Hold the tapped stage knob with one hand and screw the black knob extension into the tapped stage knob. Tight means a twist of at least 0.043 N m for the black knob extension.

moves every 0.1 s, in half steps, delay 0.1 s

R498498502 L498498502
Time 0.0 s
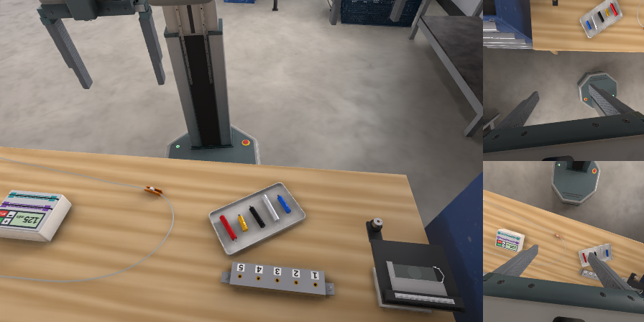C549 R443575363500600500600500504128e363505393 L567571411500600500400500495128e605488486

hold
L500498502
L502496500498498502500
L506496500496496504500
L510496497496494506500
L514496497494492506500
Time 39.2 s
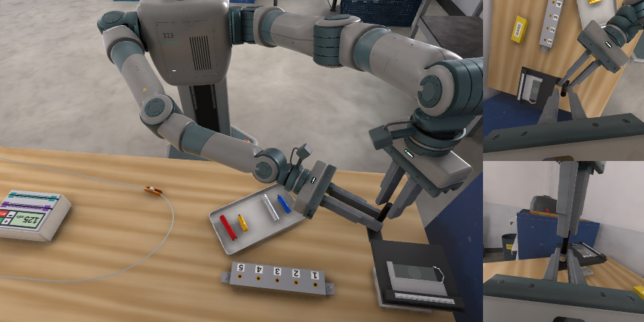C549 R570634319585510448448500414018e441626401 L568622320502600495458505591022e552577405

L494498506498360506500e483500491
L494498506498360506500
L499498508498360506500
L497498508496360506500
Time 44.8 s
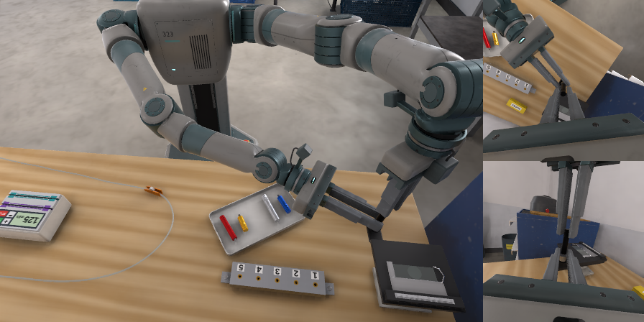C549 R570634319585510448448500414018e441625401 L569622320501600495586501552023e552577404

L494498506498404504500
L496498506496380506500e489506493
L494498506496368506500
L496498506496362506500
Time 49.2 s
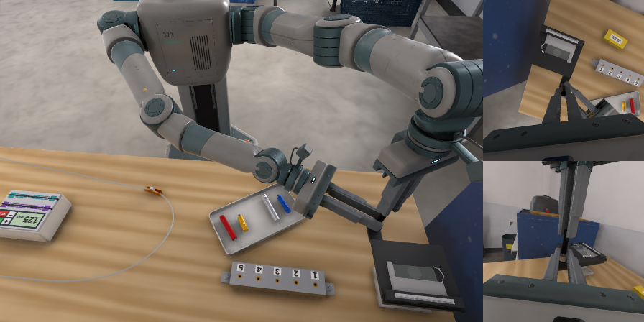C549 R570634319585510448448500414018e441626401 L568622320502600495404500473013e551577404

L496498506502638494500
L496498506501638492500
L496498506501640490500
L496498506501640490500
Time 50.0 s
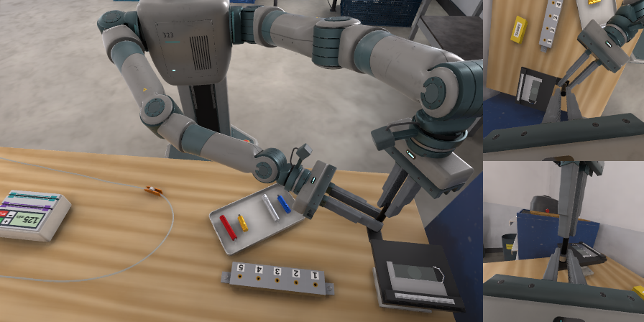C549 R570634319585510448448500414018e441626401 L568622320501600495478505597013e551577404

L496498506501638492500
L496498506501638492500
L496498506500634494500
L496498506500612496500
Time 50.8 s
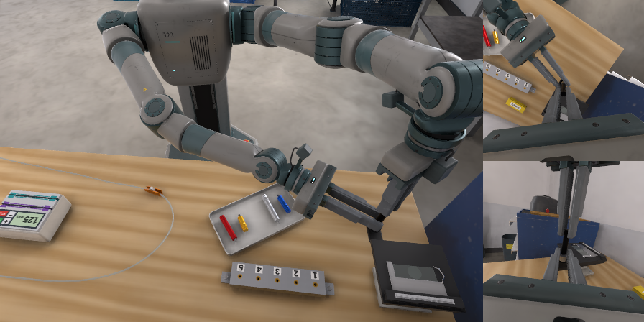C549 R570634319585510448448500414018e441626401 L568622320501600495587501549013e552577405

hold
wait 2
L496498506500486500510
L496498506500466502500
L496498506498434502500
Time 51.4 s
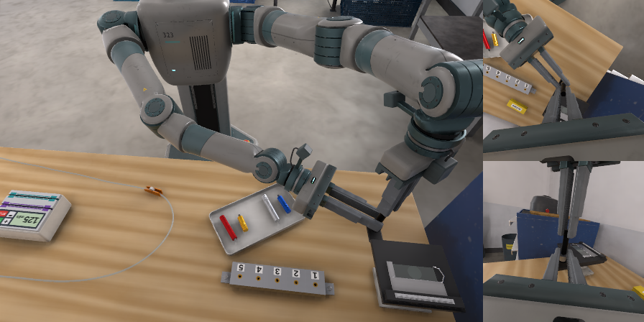C549 R570634319585510448448500414018e441626401 L568622320501600495587501549015e552577404

L494498506498404504500
L496498506498382504500
L496498506498368506500e482498495
L494498506498362506500
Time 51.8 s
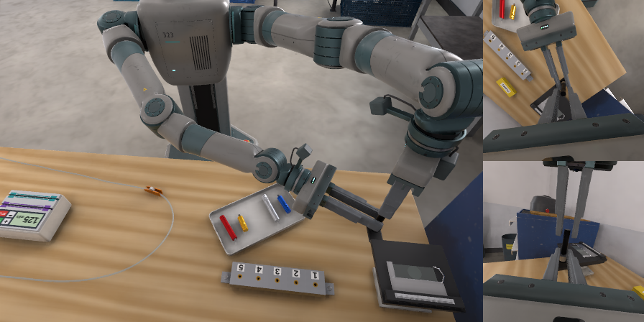C549 R570634319585510448448500414018e441626401 L569622320501600495554503584023e552578404

L496498506496360506500
L496498506496360506500
L496498506496360506500
L496498506498360506500
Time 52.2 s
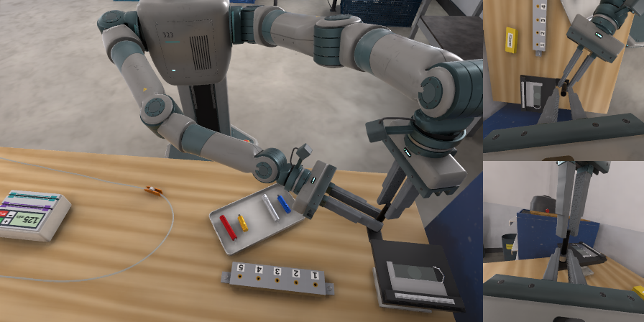C549 R570634319585510448448500414018e441626401 L568622320502600495477505597023e552577405

L494498506498360506500
L494498506496360506500
L497498508496360506500
L499498508497360508500e494500498
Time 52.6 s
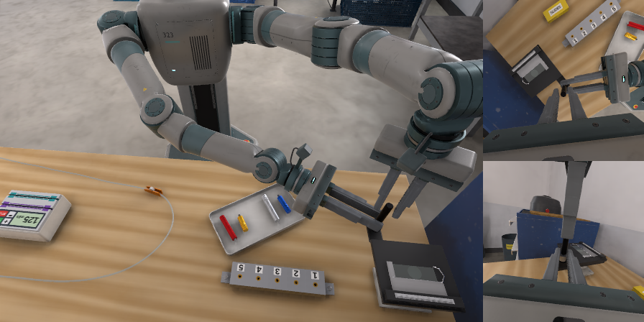C549 R570634319585510448448500414018e441626401 L568622319502600495414504550023e551577404

L496498506497360508500e485496493
L494498506498358506500
L494496506498358506500
L497500508499360508500
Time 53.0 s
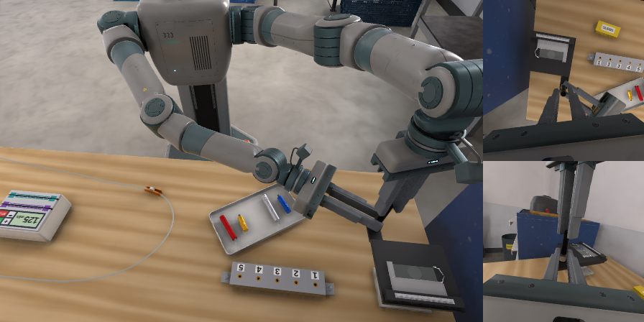C549 R570634319585510448448500414018e441626401 L568622320502600495408500461023e551576404

L496500506496360506500
L498500506496360506500
L496498506496360506500
L496498506496360506500
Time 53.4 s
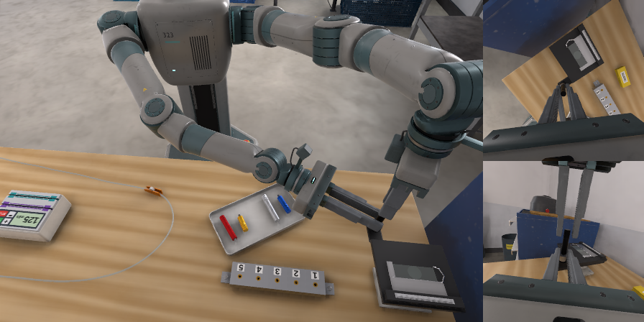C549 R570634319585510448448500414018e441626401 L568622320502600495456497410023e551577404

L496498506496360506500
L496498506496360506500e492498495
L496498506497360508500
L494496506496362506500
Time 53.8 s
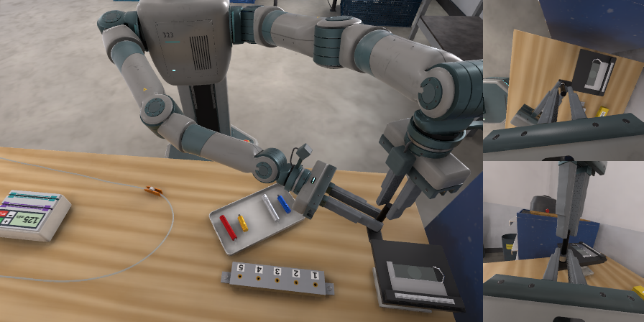C549 R570634319585510448448500414018e441626401 L568623320502600495535495406023e552577404

L494496506496368506500
L496498506498392506500
L496498506498424504488
L496500506500470502500
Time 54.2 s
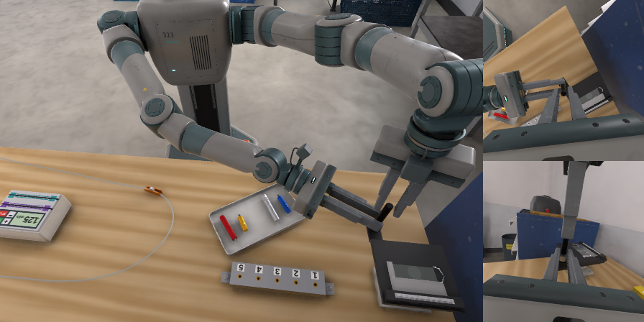C549 R570634319585510448448500414018e441626401 L568622320502600495590496456023e552576405

L496498506500512498500
L496498506500558496496
L496498506502592494500
L496498506502618494500
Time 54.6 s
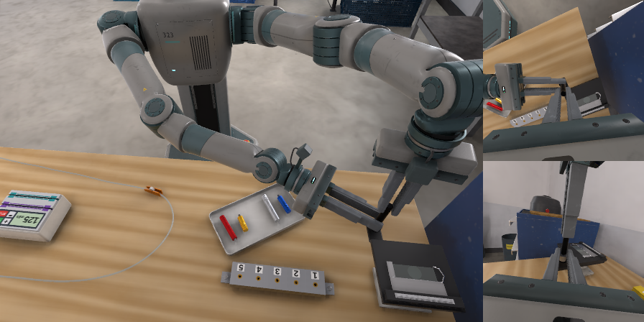C549 R570634319585510448448500414018e441626401 L568622320501600495591497459013e551577404

L496498506501630492500
L496498506501636492500
L496498506501640492500e490500495
L496498506501640492500
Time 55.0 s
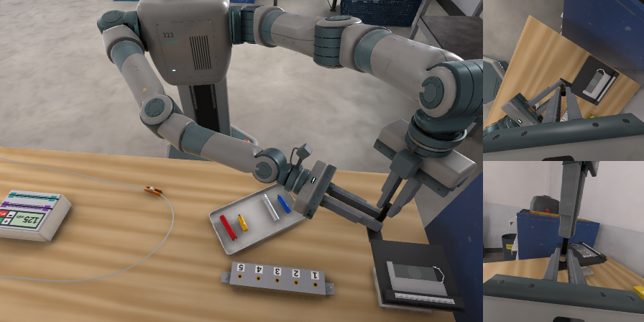C549 R570634319585510448448500414018e441626401 L568622320501600495533495406013e551577404

L496498506501640492500
L496498506501640492500
L496498506502640494500
L496498506502638494500
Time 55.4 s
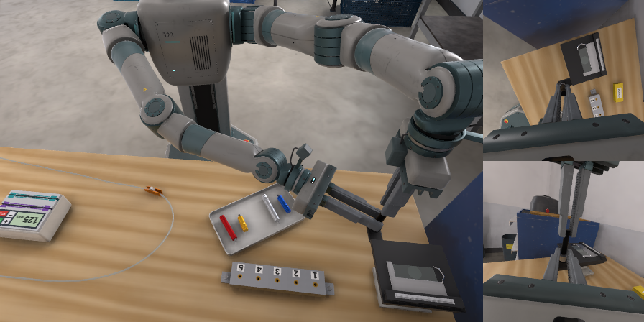C549 R570634319585510448448500414018e441626401 L568622320502600495463496407013e552577405

L496498506502638494500
L496498506501638492500
L496498506501640492500
L496498506501640492500e487500491
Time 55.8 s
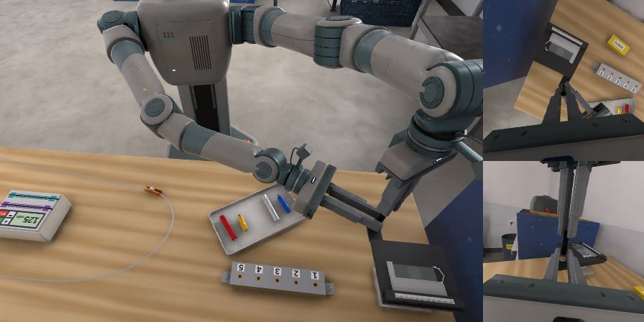C549 R570634319585510448448500414018e441626401 L568622320501600495407499462013e552577404

L496498506501640492500
L496498506501640492500
L496498506501640492500
L496498506501640492500
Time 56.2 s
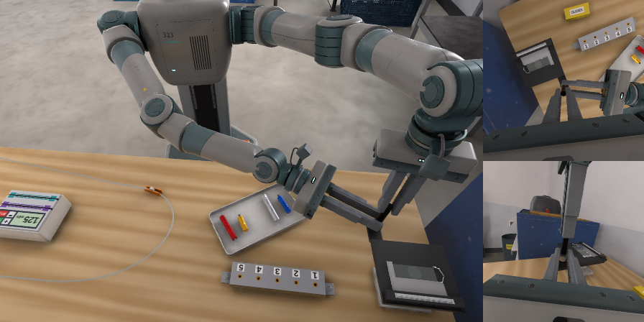C549 R570634319585510448448500414018e441626401 L568622320501600495409503542013e552577405

L496498504501638490500
L496498504501638490500
L496498504501640492500
L494498506501640492500e494498496
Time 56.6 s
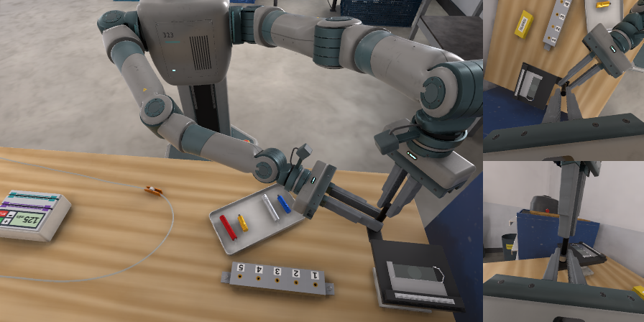C549 R570634319585510448448500414018e441626401 L569622320501600495467505594013e551577404

L494498506501640492500
L496498506501638492500
L496498506502634494500
L494498506502612496500
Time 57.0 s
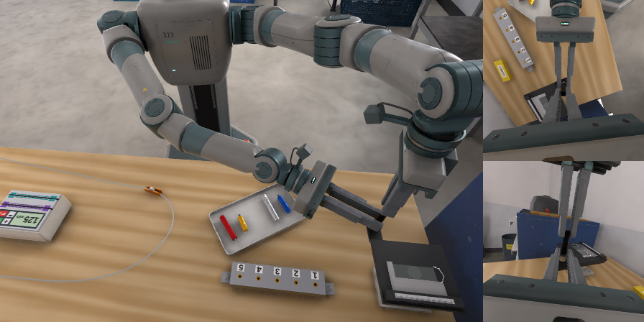C549 R570634319585510448448500414018e441626401 L569622320502600495546503589013e551577404

L494498506500584496500
L494498506500550498500
hold
hold
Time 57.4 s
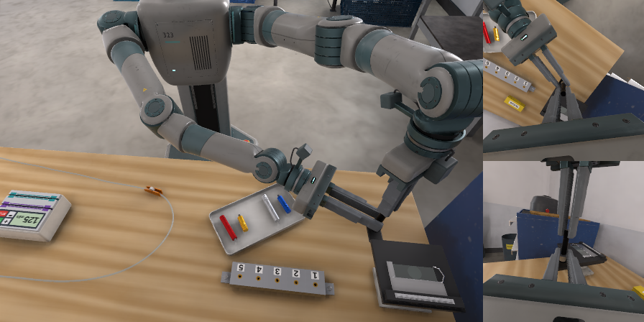C549 R570634319585510448448500414018e441626401 L568622320502600495586501552013e553577405

hold
hold
L496498506500486502510
L496498506500468502500
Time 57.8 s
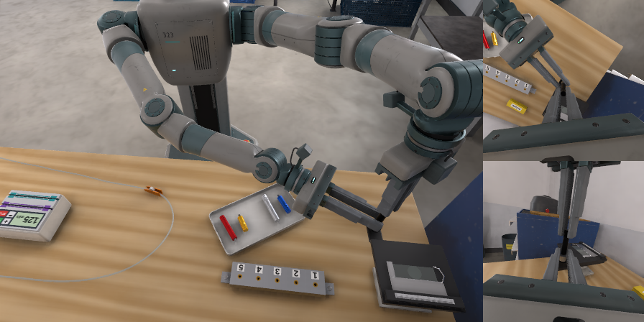C549 R570634319585510448448500414018e441626401 L568622320502600495587501549013e552577405

L496498506498434504500
L496500506498404504500
L497500508498380504500
L497498508498368506500
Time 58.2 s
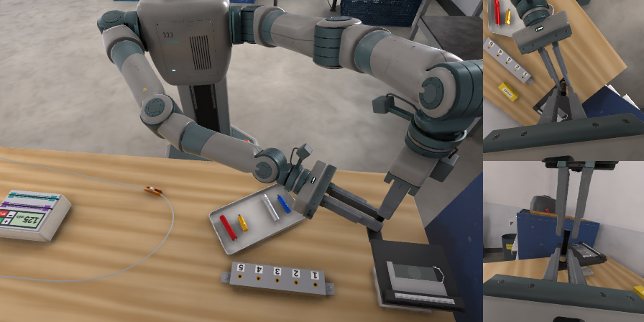C549 R570634319585510448448500414018e441626401 L569622320501600495562503579023e552577404

L494498506498362506500e488498497
L496498506496360506500
L496498506496360506500
L496498506496360506500
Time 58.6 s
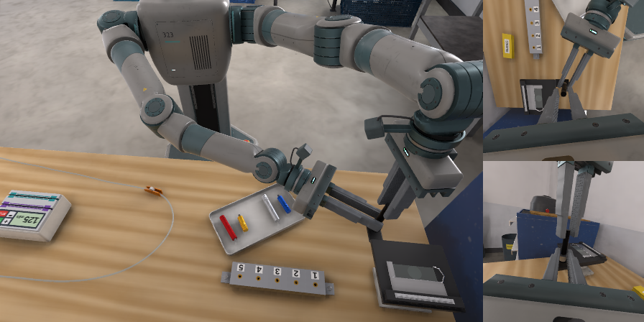C549 R570634319585510448448500414018e441626401 L568623320502600495487505599023e552577404

L496498506499360508500
L496498506499360508500
L496498506498360506500
L497498508498360506500
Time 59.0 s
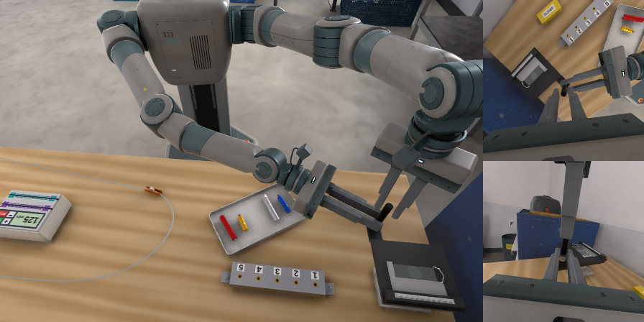C549 R570634319585510448448500414018e441626401 L568622319501600495419504558023e551577404

L497498508498360506500
L496498506496360506500e492500497
L496500506496360506500
L496498506496360506500
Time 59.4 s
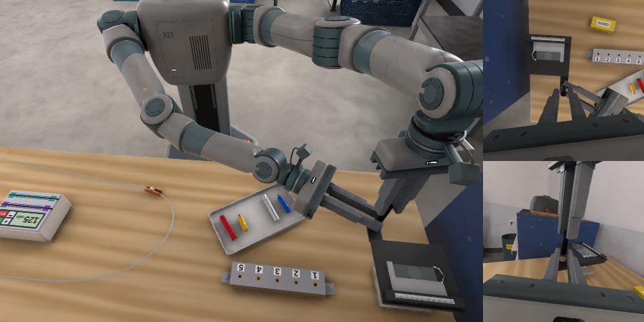C549 R570634319585510448448500414018e441626401 L568623320502600495404500471023e551577404

L497498508497358508500
L494498506499358508500
L494498506499360508500
L494498506498360506500
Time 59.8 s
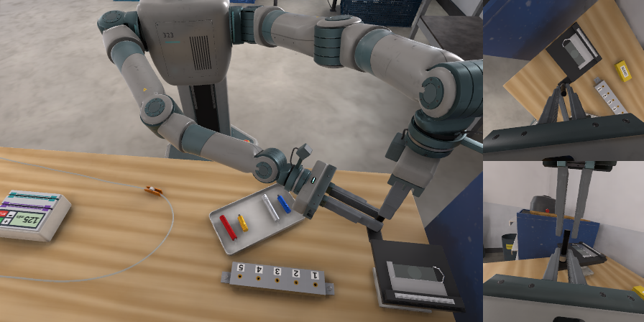C549 R570634319585510448448500415018e441626401 L569622320501600495447497415023e552577404

L496498506496360506500
L499498508496360506500e502500498
L498498506496360506500e494498498
L496498506498360506500
